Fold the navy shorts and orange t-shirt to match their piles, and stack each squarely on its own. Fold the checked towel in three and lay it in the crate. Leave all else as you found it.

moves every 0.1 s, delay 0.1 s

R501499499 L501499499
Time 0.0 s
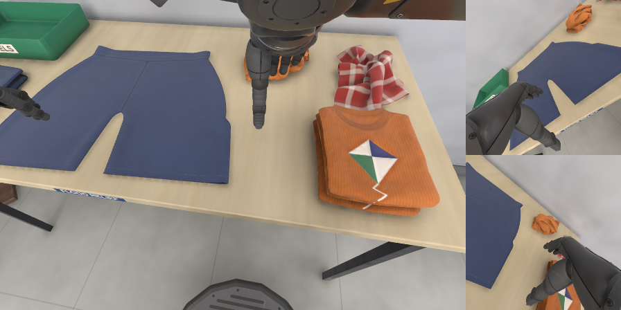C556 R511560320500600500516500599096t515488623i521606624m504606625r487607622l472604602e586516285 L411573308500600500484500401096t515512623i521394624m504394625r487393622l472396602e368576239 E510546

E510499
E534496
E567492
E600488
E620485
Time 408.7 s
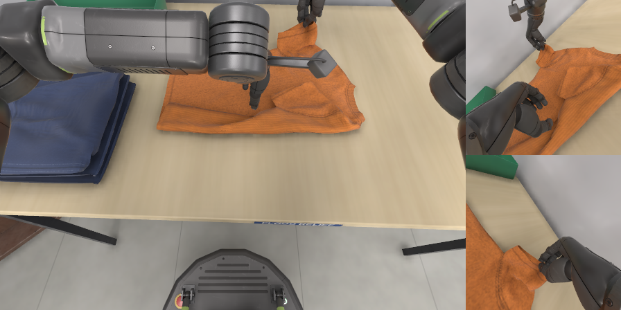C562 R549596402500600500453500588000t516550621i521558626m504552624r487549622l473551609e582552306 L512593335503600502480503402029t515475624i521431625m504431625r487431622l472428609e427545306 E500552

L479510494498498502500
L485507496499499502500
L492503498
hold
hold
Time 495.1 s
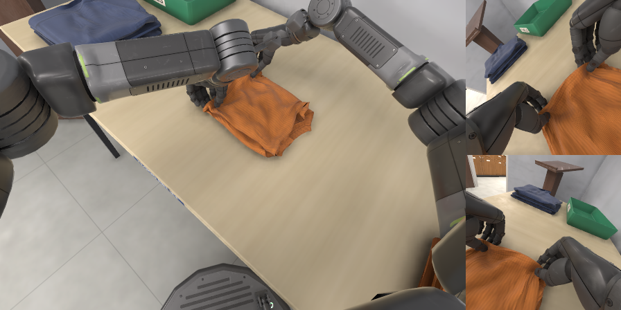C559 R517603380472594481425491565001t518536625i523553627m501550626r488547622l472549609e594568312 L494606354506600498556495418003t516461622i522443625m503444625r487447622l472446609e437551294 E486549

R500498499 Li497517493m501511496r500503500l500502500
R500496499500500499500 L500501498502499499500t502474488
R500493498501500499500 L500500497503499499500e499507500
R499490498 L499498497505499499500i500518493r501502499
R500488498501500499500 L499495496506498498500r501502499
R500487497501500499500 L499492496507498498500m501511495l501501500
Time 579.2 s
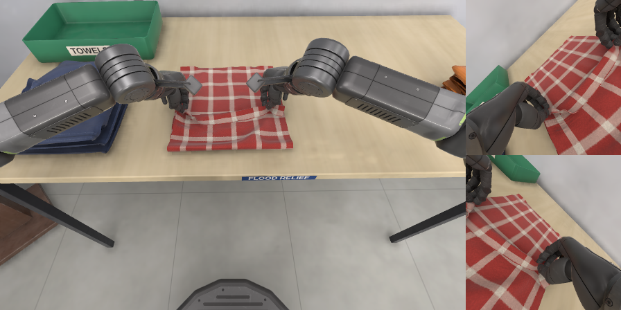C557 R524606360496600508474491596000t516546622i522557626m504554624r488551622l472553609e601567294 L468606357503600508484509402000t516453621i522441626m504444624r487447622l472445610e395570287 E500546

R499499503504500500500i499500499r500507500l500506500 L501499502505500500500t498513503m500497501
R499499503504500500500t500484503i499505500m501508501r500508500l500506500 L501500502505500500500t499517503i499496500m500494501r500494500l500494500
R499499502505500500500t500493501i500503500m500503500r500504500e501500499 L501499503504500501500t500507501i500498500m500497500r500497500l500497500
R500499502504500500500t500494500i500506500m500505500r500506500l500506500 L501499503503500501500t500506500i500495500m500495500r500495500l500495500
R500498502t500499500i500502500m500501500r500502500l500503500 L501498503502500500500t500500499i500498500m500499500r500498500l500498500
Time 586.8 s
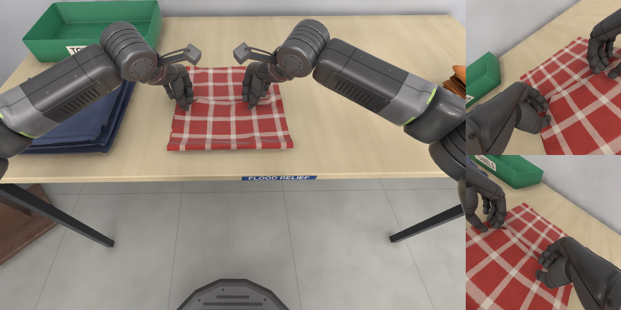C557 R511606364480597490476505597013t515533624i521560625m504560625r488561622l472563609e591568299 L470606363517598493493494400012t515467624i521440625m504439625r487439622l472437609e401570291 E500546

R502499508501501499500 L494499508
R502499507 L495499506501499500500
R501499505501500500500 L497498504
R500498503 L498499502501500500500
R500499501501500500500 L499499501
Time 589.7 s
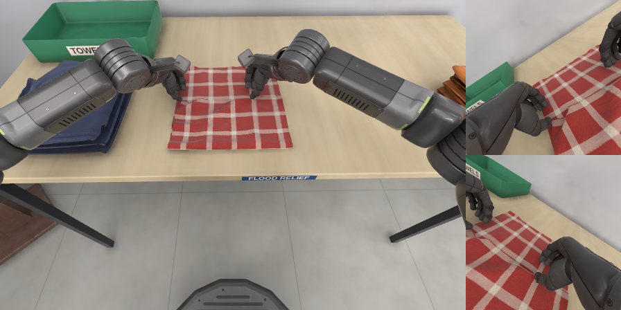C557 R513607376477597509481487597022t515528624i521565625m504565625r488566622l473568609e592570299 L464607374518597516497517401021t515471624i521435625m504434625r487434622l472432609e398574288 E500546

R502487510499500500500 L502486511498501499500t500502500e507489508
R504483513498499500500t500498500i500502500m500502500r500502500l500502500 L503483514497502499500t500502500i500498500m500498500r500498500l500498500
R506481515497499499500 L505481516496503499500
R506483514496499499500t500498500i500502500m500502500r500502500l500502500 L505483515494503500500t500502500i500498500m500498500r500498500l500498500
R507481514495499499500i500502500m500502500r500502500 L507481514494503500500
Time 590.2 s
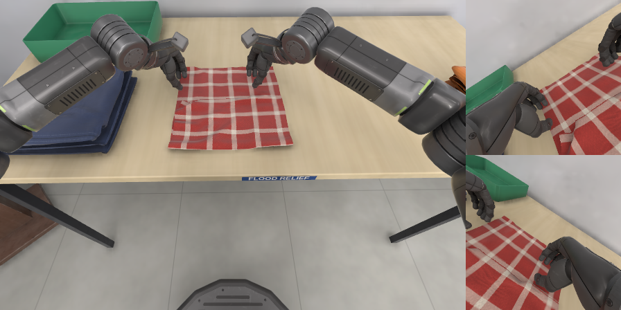C557 R515601382477597506480490597028t515525624i521568625m504568625r488569622l473571609e588566301 L465601381520597511495512401028t515474624i521432625m504432625r487431622l472429609e402569292 E500546

R507481513495499499500t500498500i500502500m500502500r500502500l500502500 L509480513495503500500t500503500i500498500m500498500r500498500l500497500
R507483510496499499500t500498500i500502500m500502500r500502500l500502500 L510482510496503500500m500498500r500498500
R507485508497499499500t500497500i500502500m500502500r500502500l500502500 L509485508496503500500t500503500i500498500m500497500r500497500l500498500
R506488506497500499500i500502500m500502500r500502500l500502500 L507488506497502500500
R504491503 L505492504498501500500
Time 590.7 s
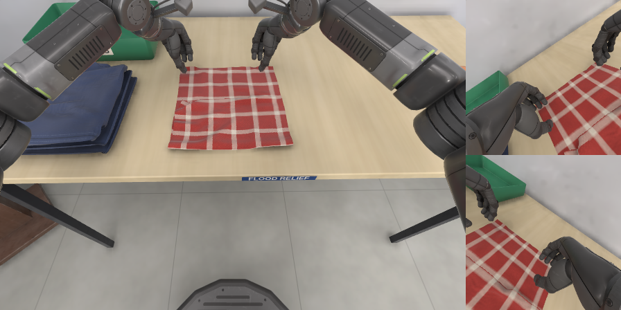C557 R518592389479598497478498597033t514523624i521571625m504571625r488571622l473573609e582559304 L469592387521598500489502401033t515477624i521429625m504429625r487428622l472426609e412562299 E500546

R502495501499500500500 L503495501
hold
L500498499500500500500
R500499498
hold
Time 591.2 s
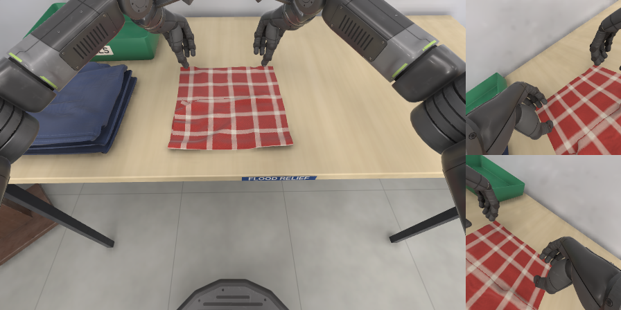C557 R519590390479598495478500597036t514522624i521572625m504572625r488573622l473575609e580557305 L471590389521598498488500401036t515479624i521428625m504427625r487427622l472426609e415561301 E500546

R500499498i500499500 L501499497t500499500r500501500
R500499492501500500500 L502499491m500501500
R500499484t501501500i500498500m500499500r500498500l500499500 L503499484501500500500i500501500m500502500r500502500l501501500
R500500474501500500500t501505500e521502492 L505500474t501496500m500501500
R500501467501500500500t500502500i500498500m500498500r500498500 L506501467501500500500t500499500m500502500r500502500l500502500
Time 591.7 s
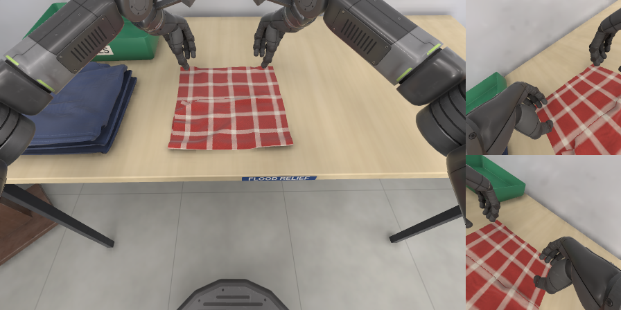C557 R519590387479598496478499597035t515522624i521571625m504572625r488573622l473575609e583558304 L471590385521598498488501401035t515478624i521428625m504428625r487428622l472426609e413561299 E500546

R500502465502500500500t500503500l500498500 L507502464502500500500t500498500i500501500m500501500e480505489
R500504465502500500500t500507498i500496499m500497499r500498500l500497500 L507503464502499500500t500493499i500504500m500503500r500502500l500502500e482504490
R500505465502500500500t500501500i500499500m500499500 L507505464t500501500i499500500m501500500l500502500
R500507466t500504499i500498500m500499500r500497500l500497500 L507506465501500500500t500495499i500502499m500502499r500503500l500503500
R500509465501501500500t500498501i500500501m500499501 L506508465502500500500t500501501i500501500m500502500
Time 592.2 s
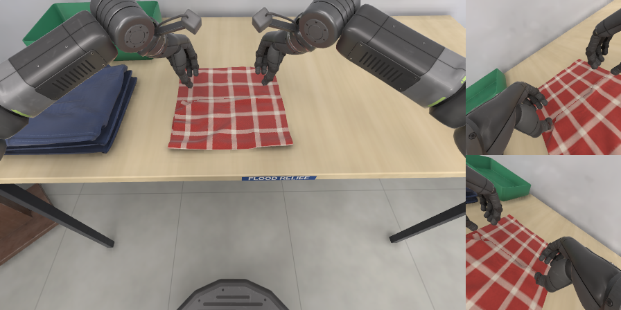C557 R519592370480598500478496597025t515528623i521568625m504569625r488570622l473571609e596561298 L475592368520598501489504401026t515472624i521431625m504431625r487431622l472428609e402565294 E500546

R500510466502501500500t500501500i500499500m500499500r500498500l500498500 L505510465502500501500t500497500i500502500m500501500
R499513467t501507498i500496499m500497499e514507489 L504513466t501490498i500505500m500502500
R500517470t500501500i500498500m500499500e512507490 L504516469501500500500t500501500i500502500m500501500
R500520477t500504499i500497499m500498499 L502519476t500495499i500502500m500502500
R500521485t499496502i500501501m500499501 L502521484t499506502i500499501
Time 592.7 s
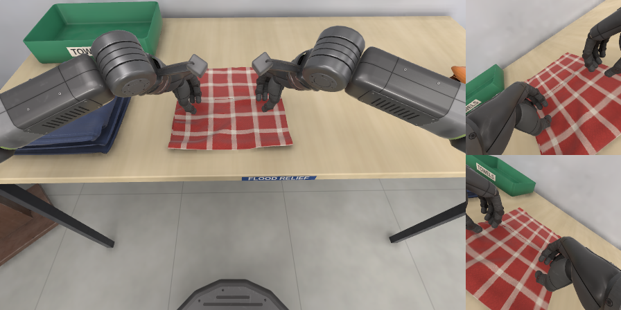C557 R519600352480598502479493598020t516531623i521565625m504567625r488567622l472569609e606566292 L478600350520598505489508401019t515468623i521435625m504433625r487433622l472431609e395571287 E500546

R499517493m500499500 L501518492
R500513498t500496501 L500513497t500504501
R500508499 L500508499
R500505499501500500500 L500505499
hold
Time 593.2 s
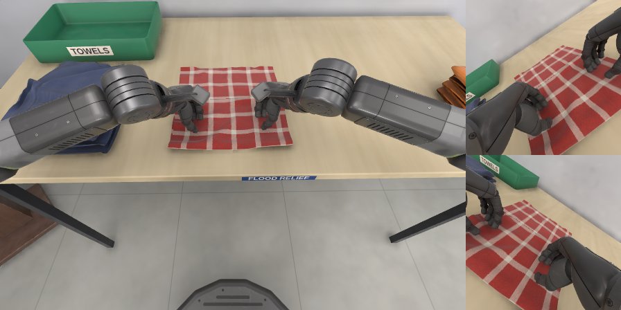C557 R519608349480598502479494598024t515527625i521566626m504566625r488567622l472569609e606569290 L478607347520598505489507401023t515472625i521434626m504434625r487433622l472431609e395574285 E500546

hold
L500499500
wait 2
R500500499 L500500499
R500501499
R500501497 L500500497
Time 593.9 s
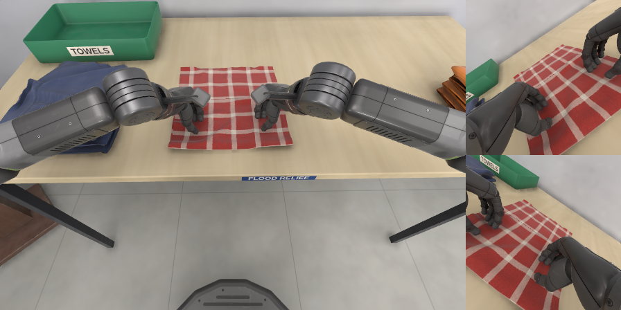C557 R519608349480598503479493598024t515527624i521566626m504566625r488567622l472569609e606570290 L478608347520598505489507401023t515472624i521434626m504434625r487433622l472431609e395575285 E500546

R500499495 L500500495
R501499493 L500500494t500501500e498497500
R501499493 L500500494
R500499493 L500500494
R500499493 L500500494t499503500
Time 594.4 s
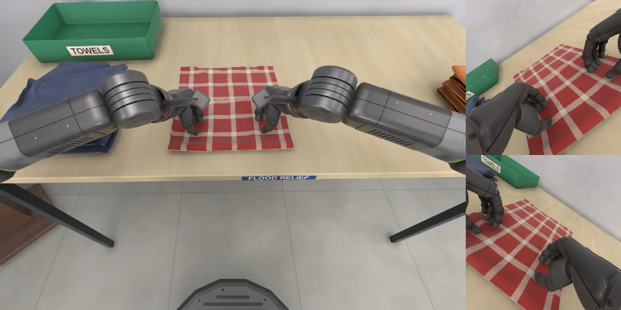C557 R519609347479598503479493598024t515528624i521566626m504566625r488567622l472569609e607570289 L478608345520598505489507401022t515471624i521434626m504434625r487433622l472431609e394574285 E500546

R500500493 L500500494
R500499494 L500500495
R500499495 L500499496t500503501
L500499498
Lt500503501
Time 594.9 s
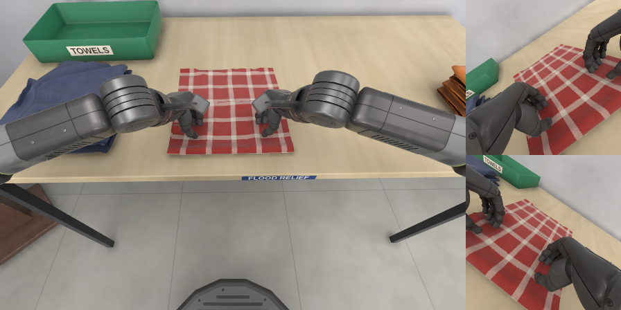C557 R519609344479598503479493598024t515528624i521566626m504566625r488567622l472569609e608571289 L478608343520598505489507401023t515472624i521434626m504434625r487433622l472431609e393574284 E500546

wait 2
L500499499
R500498499 L500498499
R500498497t499499500 L500498497
R500498495 L500499496
R500499495 L500499495
R500499495 L500499495
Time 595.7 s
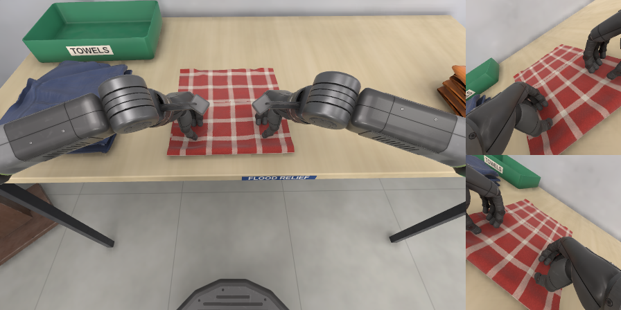C557 R519608343479598503479493598024t515527624i521566626m504566625r488567622l472569609e608571288 L478608342520598505489507401025t515474625i521434626m504434625r487433622l472431609e393574284 E500546

R500499494 L500499495
R500499494 L500499495
R500499495 L500499495t500500501
R500499495 L500499495
R500499496e501496500
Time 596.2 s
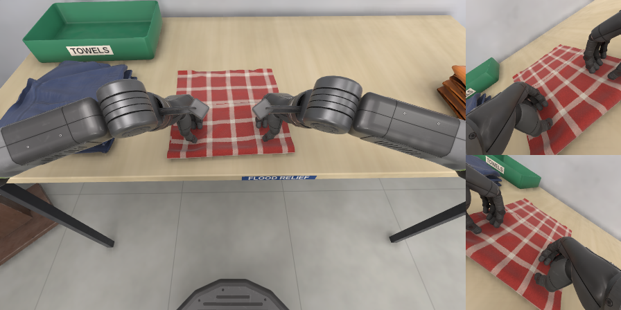C557 R519608341480598503479493598024t515527624i521566626m504566625r488567622l472569609e609571288 L478608340520598505489507401025t515474625i521434626m504434625r487433622l472431609e392574284 E500546

Rt501500500 Lt500501500
Lt500501499
hold
hold
hold
R500495499 L501495499
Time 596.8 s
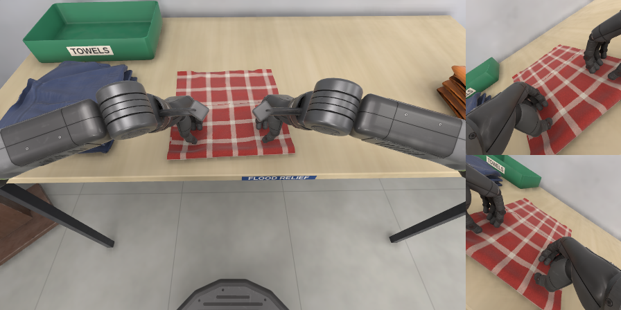C557 R519609340480598503479493598024t515527624i521566626m504566625r488567622l472569609e609570288 L478608340520598505489507401024t515473624i521434626m504434625r487433622l472431609e392574283 E500546

R500492499 L500492499
R500488500 L500488500t500499500
R500486502i500501500m500501500r500501500l500501500 L499487502t500501500i500499499m500499500r500499500
R500486509500500499500 L498486508t500501500
R501488517499500499500t500498500i500503500m500503500r500503500l500503500 L495487516499499501500t500502500i500497500m500497500r500498500l500498500
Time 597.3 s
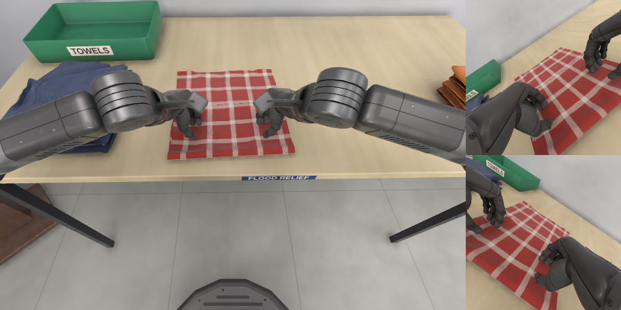C557 R519604341480598503479493598025t515527624i521566626m504567625r488567622l472569609e609568288 L478604340520598505489507401025t515473624i521434625m504434625r487432622l472431609e392573284 E500546

R501485528499500498500r500502500l500502500 L493485526499499502500t500502500r500498500
R501483536499500498500t500497500r500502500l500502500 L490484534499499502500t500503500i500497500m500496500r500497500l500496500
R501482541499500498500t500497500i500503500m500503500r500502500l500502500 L489483539499499502500i500497500r500497500
R501485542499501498500m500502500r500502500l500502500e479487516 L490486540499498502500t500502500m500497500l500497500e513487514
R501489543500501497500t500496500i500504500m500504500r500504500l500504500 L491490541499498503500t500503500i500497500m500497500r500497500l500497500
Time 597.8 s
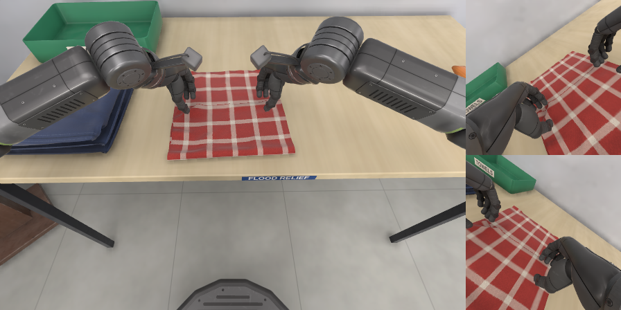C557 R520596361483599500479496598033t515523624i521571626m504571625r488571622l472573609e600562296 L473596359516599502491504400033t515477624i521429625m504429625r487428622l472427609e398566290 E500546

R501493543500500497500t500497500r500503500 L492494541499499503500
R501496543m500502500 L493497541
R502499544 L493499542
R502504543 L494503541501499500500
R502506541501501500500 L495506540
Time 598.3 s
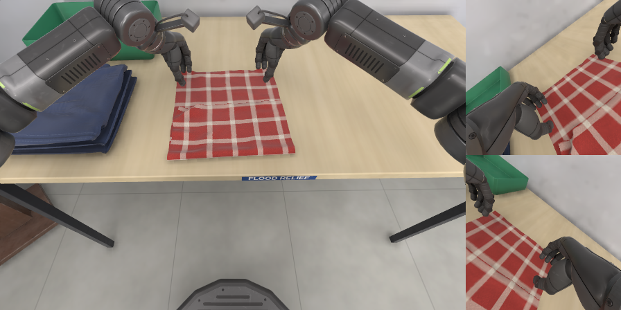C557 R520595382486599499479498598038t515521624i521573626m504573625r488574622l472576609e589560302 L469595379514599501492502400037t515479624i521427625m504427625r487426622l472424609e406564296 E500546

R501507537 L496508536
R501508533 L497508531e526496511
R501507524 L498507523
R501505516 L499504516
R501503507 L500502508
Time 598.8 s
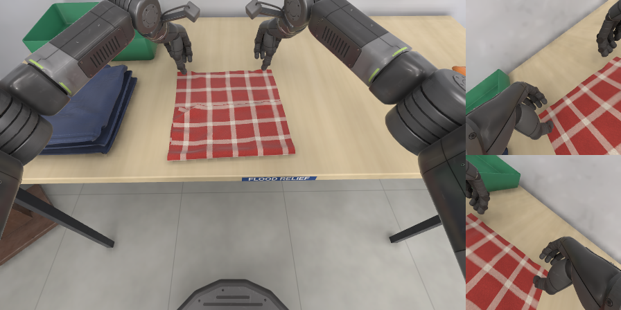C557 R521599399486599499479498598038t515521624i521573626m504573625r488574622l472576609e572559306 L467599395514599501492502400037t515479624i521427625m504427625r487426622l472424609e418562302 E500546

hold
hold
L500499498
hold
R500499499
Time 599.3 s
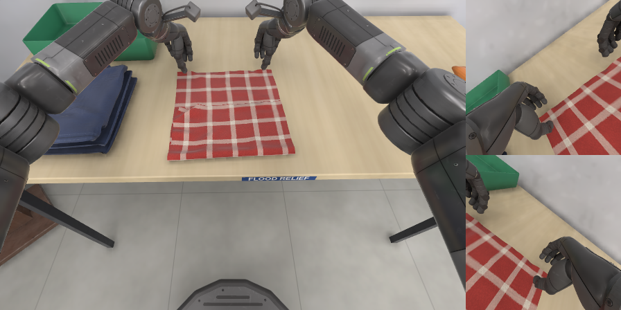C557 R521600400486599500480497598038t515521624i521573626m504573625r488574622l472576609e570559307 L467600397514599502493503400037t515479624i521427625m504427625r487426622l472424609e421563302 E500546

R500502500 L500503500
R500509502 L500509502
R500514502 L500513502
R500515502 L500513502
R500513501 L501512501
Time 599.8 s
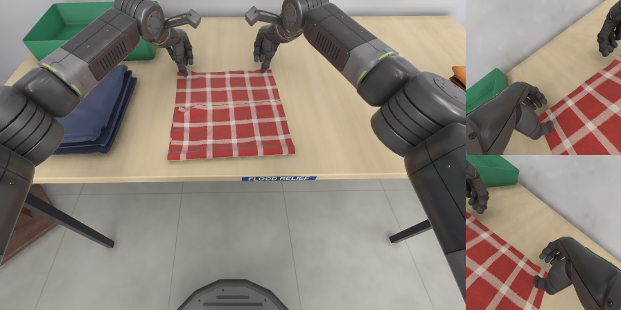C557 R521604402486599500480497598038t515521624i521573626m504573625r488574622l472576609e568561307 L466604398514599502493503400037t515479624i521427625m504427625r487426622l472424609e422564303 E500546

R500510500 L501510500
R501507499 L500507499
R500505498 L500505499
R500503498
hold
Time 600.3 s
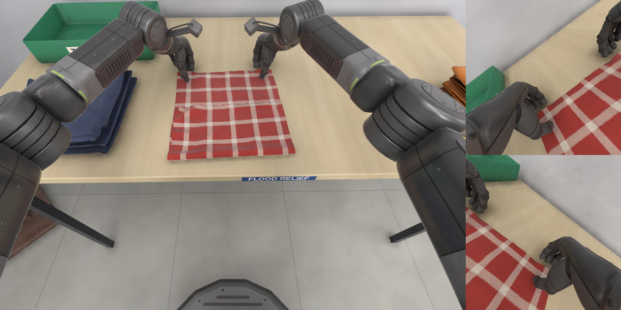C557 R521609402486599500480497598038t515521624i521573626m504573625r488574622l472576609e566563307 L467609399514599502493503400038t515480624i521427625m504427625r487426622l472424609e423567303 E500546

hold
R500501499498500500500 L500502499498500500500
R500502499496500500500 L500502500496500500500
R500502499
hold
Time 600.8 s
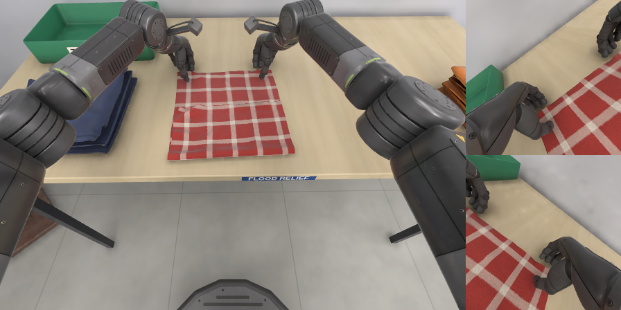C557 R520610403486599497480500598038t515521624i521573626m504573624r488574622l472576609e563563308 L467609399514599499493500400037t515480624i521427625m504427624r487426622l472424609e425566304 E500546

Rm500500501 Lm500499501
hold
Rt500502500i500498499m500499501r500498500l500498500 Lt500498500i500502500m500501501r500502500l500502500
Rt500504500i500497499m500501501r500494500l500494500 L500502497t501495500i500501500m500499501r500505500l500505500
R501502497t500508499i500495499m500500501 Lt501490498i500504499m500500501
Rt501511498i500494499m500498500 Lt501485497i500506499m500503500r500504500l501504500
Rt500498500i500501500m500499501r500503500l500503500 Lt500502501i500500501m500502501r500498500l501498500
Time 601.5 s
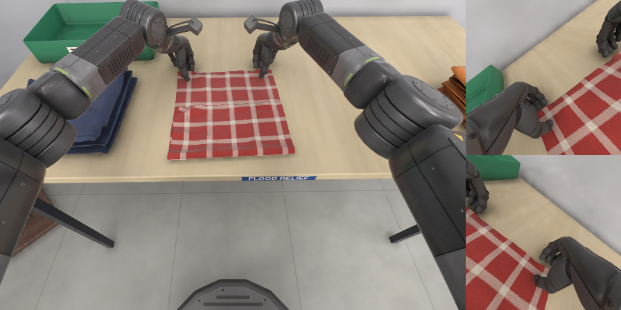C557 R521610403486599497480500598033t515524624i521571625m504573624r488569622l472571609e562562308 L467609399514599499493500400032t515475624i521429625m504427625r487430622l472428609e425566304 E500546

Ri500503501 Lt499507502i500498501
Rt499495501i500503501m500500501r500501500l500501500 L500502497t499506502i500498501m500500501r500499500l500499500
R500502496t500503500i500498500r500496500l500496500 Lt500502500m500503501
Rt501511498i500494499m500499500 Li500501500
Rt501515497i500492499m500497500 Lm500504501
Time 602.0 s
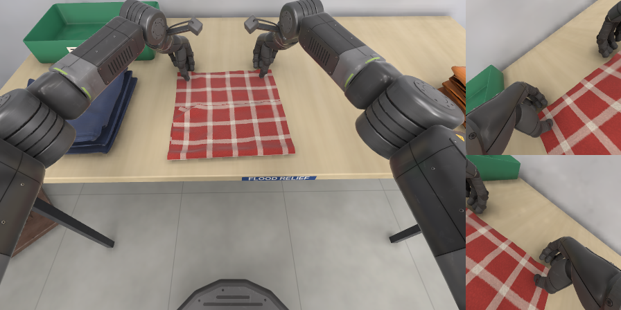C557 R521609403486599497480500598032t515524624i521570625m504573625r488570622l472572609e563562308 L467609399514599499492500400032t515475625i521430626m504428625r487430622l473428609e425566304 E500546

Rt501511498 Lm500504500
Rt500507498m500496499r500499500l500499500 L500503497i500501500m500501500r500503500l500503500
R501502497t499489503i500504501m500495501r500501500l500501500 L500503496t500495499i500504499m500501499r500506500l500506500
Rt499490503i500503501m500497501r500499500l500499500 Lt501488497i500507498m500502499
R501501496m500497501 L500502496t502480495i500511498m500505499
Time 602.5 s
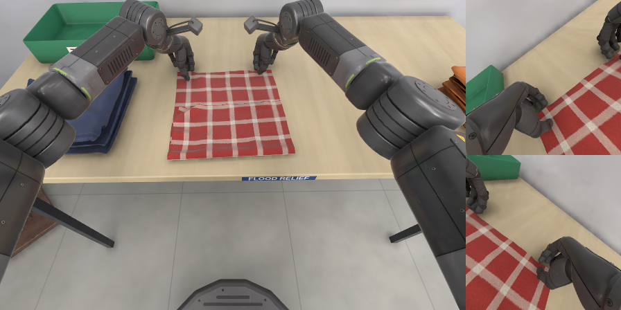C557 R520610403486599497479500598015t516537622i521563625m504570624r488567622l472569610e563563308 L467609399514599499492500400029t515475624i521431625m504430625r487433622l472431609e425566303 E500546

R501502496t500499500m500501500r500497500l500498500 Lt502477493i499512497m500507499
Rt500505499i500497499m500499500r500496500l500496500 Lm500506499r500501500l500501500
Rt500499500i500499500m500496501r500501500l501500500 Lt500494498m500505500r500503500l500503500
Rt500499500m500501501r500500499l501500500 Lt500501501i500503500m500502500r500505500l500504500
Rt500503499i500499500m500500501r500499500l500499500 Lt500505503i500501501m500501501l500504500
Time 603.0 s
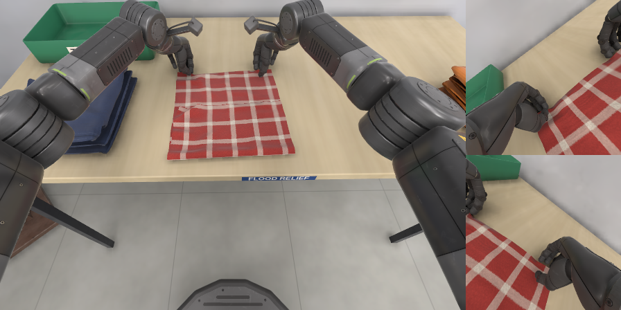C557 R520609402486599497480500598021t515531624i521564625m504569625r488564622l472566610e564563307 L467609398514599499493500400000t516454619i520441623m504437623r487436622l472435609e424566303 E500546

Rt501508498i500496499m500500499r500497500 Lt499507503r500504500l500503500
Rt501512497i500494499m500498500 Lt499506503i500499501r500502500
R501502497t501515496i499492498m500497500l500499500 Lt499507502i501497501m500499501r500499500l500499500
Rt502519493i499490497m500494499l500499500 L500501497t500507502i501497501m500500501r500497500l500497500
Rt502516494i499491497m500494499r500499500l500498500 Lt500507502i501497501
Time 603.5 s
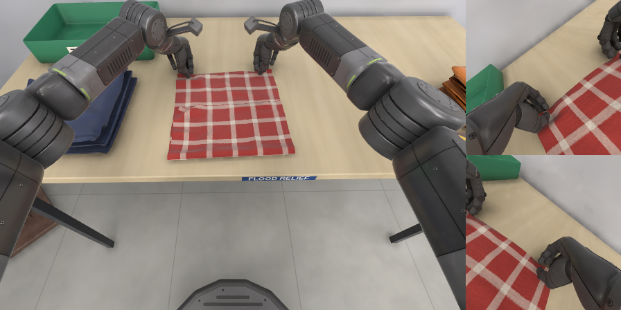C557 R520610402486599497480500598008t516541621i521559624m504568624r488562622l472565610e564563307 L467609398514599499493500400007t515462623i520441625m504438624r487441621l472439609e424566303 E500546

R501501497t501508497r500498500l500497500 Lm500500501r500498500l500498500
R501501497t501503499i500494498r500497500l500497500 Li500499500m500500501
R501501497i500494498m500499500r500496500l500497500 L500502497t500499500i500501500m500498501r500502500l500502500
R501501497t501502500i500494499 Lt500494499i499504499m500499500r500505500l500505500
R501501497 L500502497t501488497i499507498m500501500
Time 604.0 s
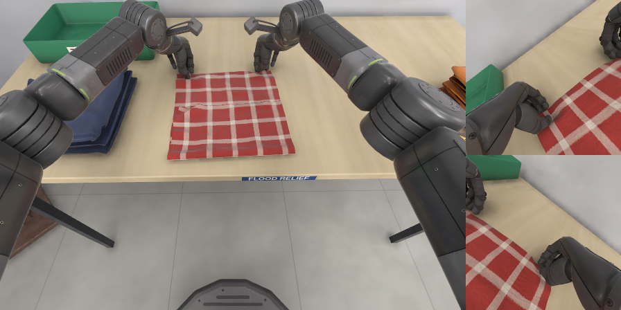C557 R520610402486599497479500598000t516548619i521557624m504562623r488560621l472561610e565563307 L467609398514599499493500400014t515468624i521439625m504438625r487438621l472436609e424566303 E500546

R501501497t501508497i500491497m500498500l500499500 L500502497t502482494i499510497m500504499
Rm500497500r500498500l500498500 Lt502482493i500509497m500506499r500502500
Rt501507497i500492497 L500501497t501488495l500501500
Rt501502499i499494498m500500501r500498500 Lt501492497r500502500l500502500
Rt501499501i499496499r500498500l501499500 Lt501495498r500502500
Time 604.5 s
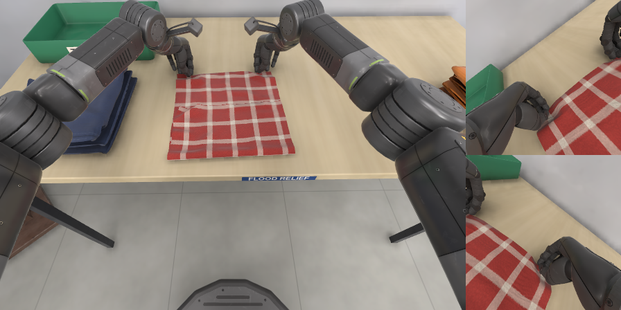C557 R521610401486599497479500598000t515549620i521556624m504559623r488557621l472559610e565563307 L467609398514599499492500400000t516454621i521445624m504442623r487443621l472441609e423566303 E500546

Rt501501500i499495498 Lt501494498r500502500l501502500
R501501497t502508497i499491497m500499500l500499500 Lt501493497m500501500
L500501498
Ll500501500
Rt502507497m500499500r500499500l500499500 Li499506498r500501500
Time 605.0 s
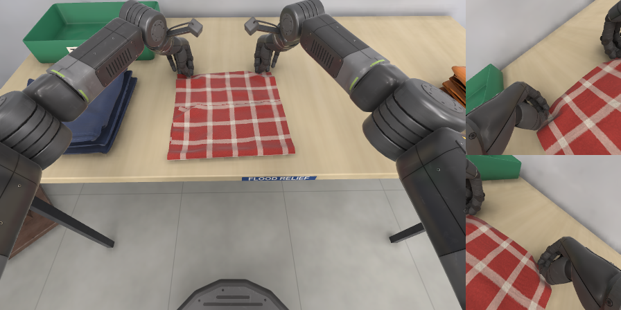C557 R521610401486599497479500598000t515548620i520556625m504558623r488555621l472557610e566563307 L467609397514599499492500400000t516454621i521445624m504444623r487446621l473444609e423566303 E500546

Rt502506498i500492497 Lt501494498
Lt501491497i499508498
R501501497t503514493i500487495m500497499 L500500497t503482491i499513495m500503499
Rt503518491i499485494m500496499r500499501l500499500 Lt503481490i499514494m500504498l500501500
Rt503518491 Lt503481490i500515494m500505499r500501501
Ri498485494m500497499 Lm500504499
Rt504516491i499484493m500496498r500499500l500499500 Ll500501500
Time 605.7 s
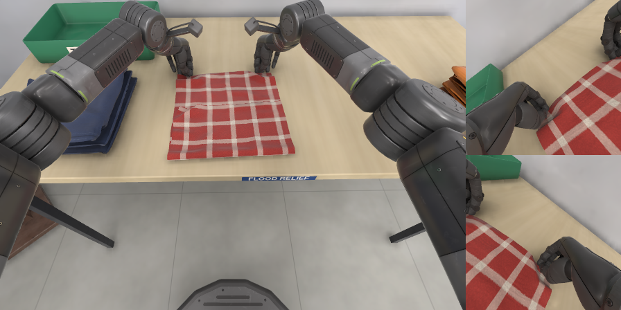C557 R521610401486599497479500598000t514551620i521556625m504556623r488554622l472556610e566563307 L467609397514599498492499400000t514451620i520445625m504445623r487447621l472445609e423567303 E500546

Rt504516491i499483493r500498500 Lt504482491i497515494m500504499r500502500l500501500
Lm501504498l500501500
R500501497 Ll500501500
Rl500499500 Li500517493m501505498r500501500l500501500
Ll500501500
